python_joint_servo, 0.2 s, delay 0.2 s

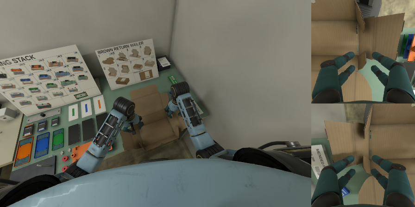R joints 6 -1 -13 102 0 -110 -89, 407 -158 957, -5 -1 -100, -22 98 0, 38, tips 18 -27 131, 19 27 131, -19 27 131, -19 -27 131. L joints 4 10 -33 109 13 -109 -40, 349 91 956, -5 -1 -100, -23 97 0, 38, tips 19 27 131, 19 -27 131, -19 -27 131, -19 27 131. Torso joints 894. Base. Head -7 59. Camera 120 -8 1578, 51 -6 -86, -12 -99 0
right.servo_j([0.105, -0.020, -0.231, 1.772, 0.004, -1.927, -1.562])
right.gripper.move(0.038)
right.move_thumb(0.018, -0.027, 0.131)
right.move_index(0.019, 0.027, 0.131)
right.move_middle(-0.019, 0.027, 0.131)
right.move_ring(-0.019, -0.027, 0.131)
left.servo_j([0.078, 0.167, -0.580, 1.907, 0.233, -1.907, -0.692])
left.gripper.move(0.038)
left.move_thumb(0.019, 0.027, 0.131)
left.move_index(0.019, -0.027, 0.131)
left.move_middle(-0.019, -0.027, 0.131)
left.move_ring(-0.019, 0.027, 0.131)
torso.move(0.894)
base.move(0.000, 0.000, 0.000)
head.move(-0.119, 1.030)

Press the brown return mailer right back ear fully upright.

right.servo_j([0.191, -0.035, -0.247, 1.532, 0.010, -1.893, -1.569])
right.gripper.move(0.009)
right.move_thumb(0.018, -0.018, 0.129)
right.move_index(0.019, 0.015, 0.128)
right.move_middle(-0.019, 0.014, 0.128)
right.move_ring(-0.019, -0.015, 0.128)
left.servo_j([0.098, 0.143, -0.535, 1.733, 0.305, -1.858, -0.733])
left.gripper.move(0.006)
left.move_thumb(0.019, 0.017, 0.129)
left.move_index(0.019, -0.013, 0.128)
left.move_middle(-0.019, -0.014, 0.128)
left.move_ring(-0.019, 0.014, 0.128)
